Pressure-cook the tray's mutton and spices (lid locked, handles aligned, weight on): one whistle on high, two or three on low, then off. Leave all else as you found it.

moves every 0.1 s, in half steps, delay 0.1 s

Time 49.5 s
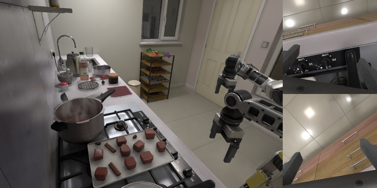C526 R625597448500600500502500400110e677567491 L582607357500600500502500400110e616554294

hold
R500494500 L500494500
R500480500e500482500 L500482500e500482500
R500468500e500466500 L500468500e500466500
R500464500e500462500 L500464500e500460500
R500472500e500472500 L500472500e500470500
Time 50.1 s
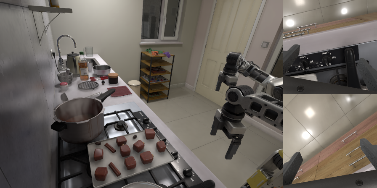C526 R625591448500600500502500400110e677561491 L582601357500600500502500400110e616548294

Re500486500
hold
hold
hold
hold
B500500498
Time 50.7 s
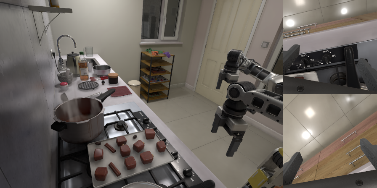C526 R625589448500600500502500400110e677559491 L582600357500600500502500400110e616546294

B500500491
B500500481
B500500471
R502500502 L500500502 B500500462
L500500502 B500500454
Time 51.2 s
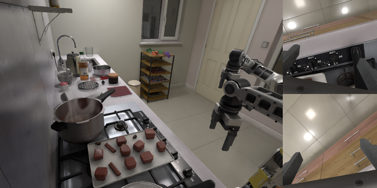C526 R632589454500600500494500400110e688559492 L582600367500600500494500400110e611546301

B500500446
B500500439
L500500502 B500500433
B500500428
R502500502 B500500424
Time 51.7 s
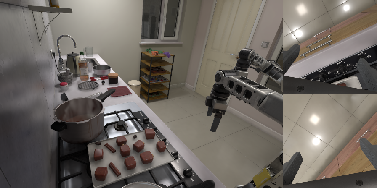C526 R656589467500600500470500405110e720559491 L587600395500600500470500404110e599546324

B500500422
B500500420
B500500420
B500500422
B500500425
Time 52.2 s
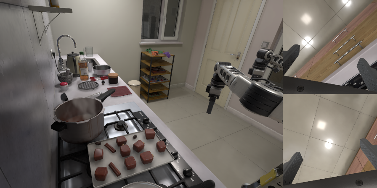C526 R687589475500600500446500416110e751560482 L600600424500600500446500416110e593546349

B500500428
B500500432
B500500438
R498500500 B500500445
B500500453
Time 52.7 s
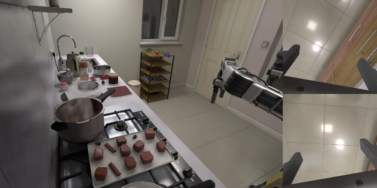C526 R719589474500600500424500434110e785560460 L621600449500600500425500434110e594546382

B500500462
L500500498 B500500471
B500500480
R498500500 L498500498 B500500490
B502500498
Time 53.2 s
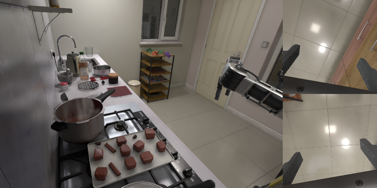C526 R730589471500600500418500442110e794559451 L630600456500600500418500442110e596546392

B507500501
R498500500 L498500500 B514500501
B522500500
B529500500
B535500500
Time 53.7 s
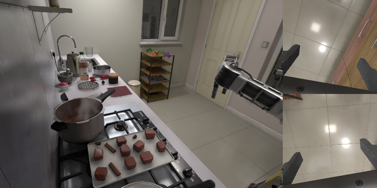C526 R724589479500600500418500442110e789559459 L625600463500600500419500442110e591546399

B541500500
B547500500
B552500500
B557500500
B561500501
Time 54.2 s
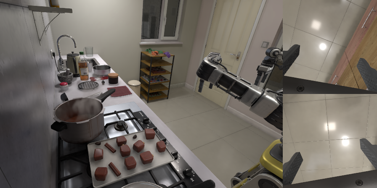C526 R709589501500600500418500442110e773559481 L609600485500600500419500442110e575546421

B564500501
B567500500
B569500500
B570500501
B571500501
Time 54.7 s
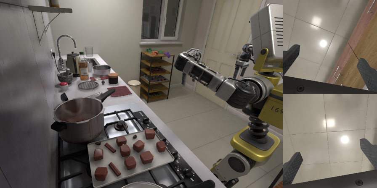C526 R687589531500600500419500442110e752559511 L587600515500600500419500442110e554546451

B571500500
B571500500
B569500501
B567500501
B564500500
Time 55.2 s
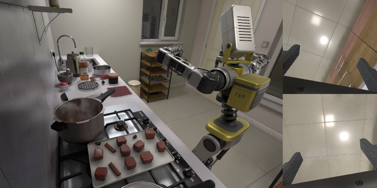C526 R666589560500600500419500442110e733559537 L567600543500600500419500442110e536546476

B561500500
B556500500
B551500501
B546500501
B541500500
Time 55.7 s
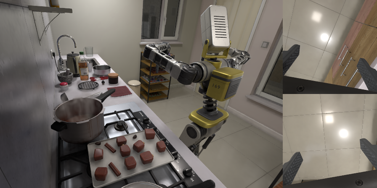C526 R646589587500600500419500442110e711559568 L547600570500600500419500441110e514546506

B535500500
B528500500
B521500500
B514500500
B507500500
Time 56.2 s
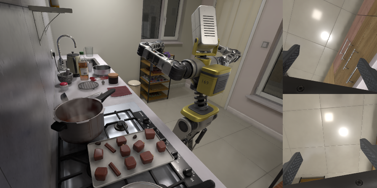C526 R638589599500600500419500442110e703559579 L539600582500600500419500442110e506546518

B502500503
B500500511
B499500521
R496500501 B500500532
B500500542
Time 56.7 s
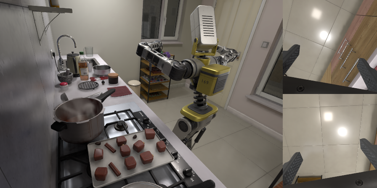C526 R631589600500600500422500437110e697559585 L533600578500600500423500437110e504546512

L498500498 B500500551
B500500558
B501500565
B501500570
R498500500 B500500575
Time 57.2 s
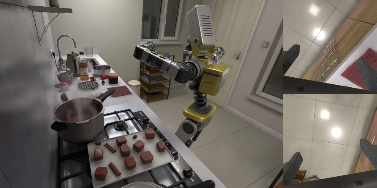C526 R605589603500600500439500421110e673559603 L515600558500600500439500421110e501546487

B500500577
L500500498 B500500578
B500500578
B500500577
B500500573
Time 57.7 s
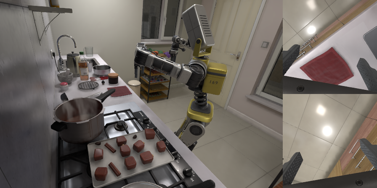C526 R574589598500600500462500407110e644558615 L499600531500600500462500407110e504546462

B500500568
B500500562
B500500555
L500500502 B500500546
B500500537
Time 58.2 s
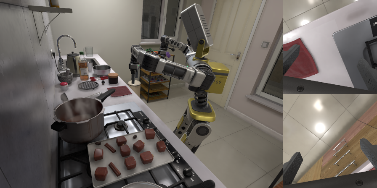C526 R548589586500600500487500401110e607558620 L492600502500600500487500401110e516546434

R502500502 B500500528
B500500517
R502500502 L500500502 B500500507
hold
hold
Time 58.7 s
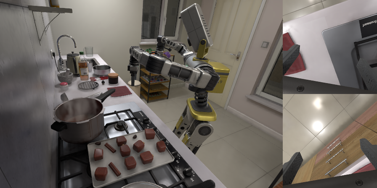C526 R543589582500600500493500400110e599559620 L492600496500600500493500400110e520546429

hold
hold
L500498492500492500500
L503498483500484502500
L507496466501470504500
L508492451499454506500
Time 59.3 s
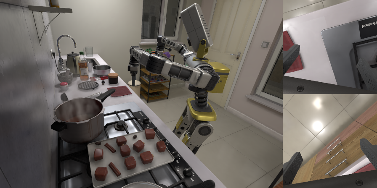C526 R543589582500600500493500400110e599559620 L492600493499600500501500400110e520546425

L510490441499444506500
L511492434499438506500
L512492430500436508500
L512490430500436508500
L512490432500436508500
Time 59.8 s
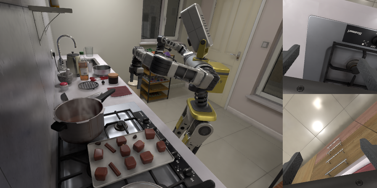C526 R543589582500600500493500400110e599559620 L495597475492600498554502416110e526542408

L512490432502436508500e533484446
L512490432504436507500
L512490432504436509500
L512492430504438509500
L510490430504438511500
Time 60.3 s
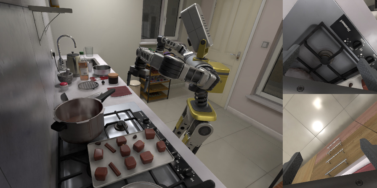C526 R543589582500600500493500400110e599559620 L497594457486599494592511462110e535540392

L512490432506436511500
L512490432506436511500
L512490430506438511500e548504455
L512490430509438512500e552506456
L512490432509438512500
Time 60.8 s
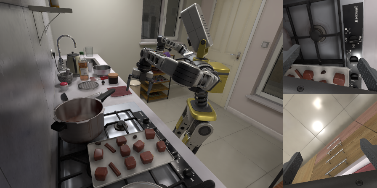C526 R543589582500600500493500400110e599559620 L500592437480598491595521521110e548542378

L512490432509438512500
L510490432511438514500
L512490432511438514500
L512490430511438514500
L512490432511440514500
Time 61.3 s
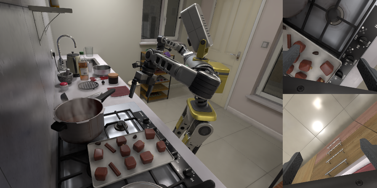C526 R543589582500600500493500400110e599559620 L503589418474596488563527573110e562549368

L512490432514440516500
L512490432514440516500
L512490430515440515500
L510490430516440517500
L510490432516440519500
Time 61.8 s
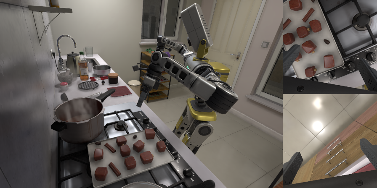C526 R543589582500600500493500400110e599559620 L506586399468594485509519598110e576559362

L512490434516442517500
L511492436515446515500
L509492445513454514500
L506494462510468510500
L503496477506480507500
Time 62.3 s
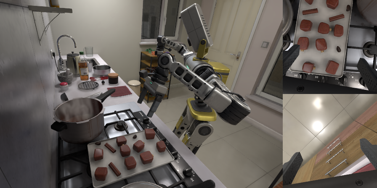C526 R543589582500600500493500400110e599559620 L508584383463591481460502591110e585565360

L502498489
L502500498500498500500
hold
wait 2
R496498499500504502500
R489498498501510504500
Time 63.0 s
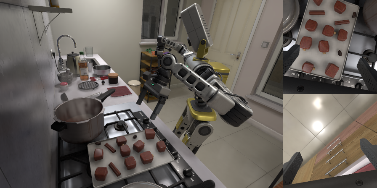C526 R543589582500600500492500400110e599559620 L508584381462591481454500589110e586566360

R481496498501516506500
R473494498500520508500
R466490495499526513500
R459488492499532515500
R451488490497538517500
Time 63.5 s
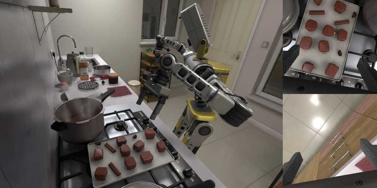C526 R536587581492600501473499404110e597554619 L508584381462591481454500589110e586566360

R442486486496542521500e478476494
R435482481495544524500e472474492
R429480476489546525500e471472490
R426476469485546528500e469472488
R422474461482546528500e464470485
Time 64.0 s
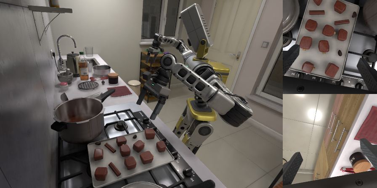C526 R520583578475597503441487420110e591548617 L508584381462591481454500589110e586566360

R418474452475546528500e457472483
R416472442469544529500e455476481
R416472432465542528500e452478477
R420472421458540525500e449480474
R424472412454536524500e447486472
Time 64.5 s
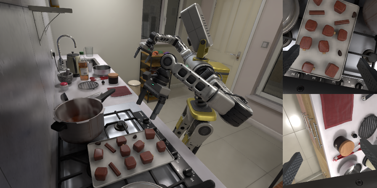C526 R495575562448585496422451462110e576539611 L508584381462591481454500589110e586566360

R428472403449530521500e447492472
R437474395444526516500e447496470
R446476389441524511500e446500469
R455476385440518505500
R465476385439514501500
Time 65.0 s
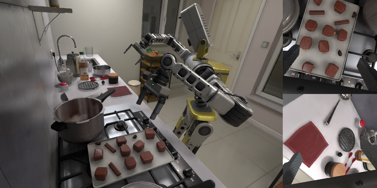C526 R477568534432568473427433514110e560537602 L508583381462591481454500589110e586566360

R476476387438512497500
R485478391439508493500
R490480396442504488500
R496480403446502487500
R504480411450500484500
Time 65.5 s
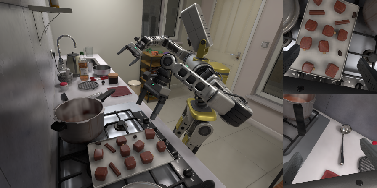C526 R471563507432551448427453550110e550540595 L508584381462591481454500589110e586566360

R508482423455498483500
R508482433460498484500e476512474
R508484443466496485500e481510479
R510488453473496487500e484512483
R509490465479498490500e486510484
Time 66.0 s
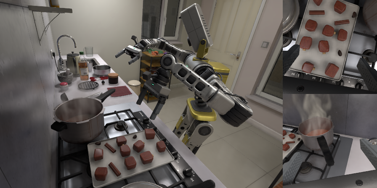C526 R472558485440534428422490561110e541545587 L508583381462591481454500589110e586566360

R505494476484498493500e492508491
R503496487491498496500
hold
hold
hold
